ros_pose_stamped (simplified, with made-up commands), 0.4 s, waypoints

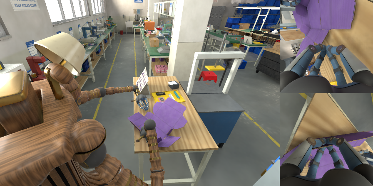R 542 -57 65, 20 33 -92, 57 73 38, 2, tips 0 -11 178, 11 -1 178, 0 11 178, -11 1 179. L 771 277 48, -3 -87 -50, -70 37 -61, 2, tips 0 11 179, 12 0 179, 0 -11 180, -12 0 180. Base. Camera 65 -664 1019, 46 70 -54, 83 -55 0
right_pose: {position: {x: 0.5424, y: -0.0568, z: 0.0652}, orientation: {x: 0.317, y: 0.928, z: 0.190, w: 0.040}}
right_gripper: {position: 0.0024}
right_thumb: {thumb_x: 0.0000, thumb_y: -0.0111, thumb_z: 0.1780}
right_index: {index_x: 0.0111, index_y: -0.0008, index_z: 0.1784}
right_middle: {middle_x: -0.0004, middle_y: 0.0109, middle_z: 0.1779}
right_ring: {ring_x: -0.0109, ring_y: 0.0012, ring_z: 0.1787}
left_pose: {position: {x: 0.7710, y: 0.2767, z: 0.0480}, orientation: {x: 0.318, y: -0.805, z: 0.460, w: 0.199}}
left_gripper: {position: 0.0017}
left_thumb: {thumb_x: 0.0000, thumb_y: 0.0107, thumb_z: 0.1791}
left_index: {index_x: 0.0121, index_y: 0.0001, index_z: 0.1794}
left_middle: {middle_x: 0.0003, middle_y: -0.0106, middle_z: 0.1797}
left_ring: {ring_x: -0.0117, ring_y: -0.0001, ring_z: 0.1796}
base: {forward: 0.0000, left: 0.0000, turn_left: 0.000}

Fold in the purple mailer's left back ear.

right_pose: {position: {x: 0.5423, y: -0.0574, z: 0.0637}, orientation: {x: 0.318, y: 0.929, z: 0.188, w: 0.039}}
right_gripper: {position: 0.0000}
right_thumb: {thumb_x: -0.0010, thumb_y: 0.0119, thumb_z: 0.1620}
right_index: {index_x: -0.0219, index_y: 0.0071, index_z: 0.1534}
right_middle: {middle_x: -0.0023, middle_y: -0.0221, middle_z: 0.1519}
right_ring: {ring_x: 0.0241, ring_y: -0.0108, ring_z: 0.1517}
left_pose: {position: {x: 0.7831, y: 0.2661, z: 0.0385}, orientation: {x: 0.318, y: -0.805, z: 0.459, w: 0.199}}
left_gripper: {position: 0.0000}
left_thumb: {thumb_x: 0.0000, thumb_y: 0.0061, thumb_z: 0.1769}
left_index: {index_x: 0.0054, index_y: 0.0002, index_z: 0.1761}
left_middle: {middle_x: 0.0011, middle_y: -0.0029, middle_z: 0.1758}
left_ring: {ring_x: -0.0041, ring_y: -0.0004, ring_z: 0.1764}
base: {forward: -0.0004, left: -0.0002, turn_left: 0.000}
